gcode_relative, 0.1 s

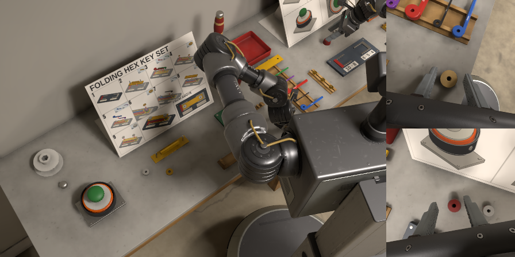R 744 -283 57, 25 44 -87, 87 -50 -1, 49. L 381 3 27, 28 -41 -87, -82 -58 1, 50. Camera -362 518 1359, 50 -10 -86, -19 -98 0

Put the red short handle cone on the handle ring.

T2 G91 G1 X-0.1 Y0.3 Z-2.3
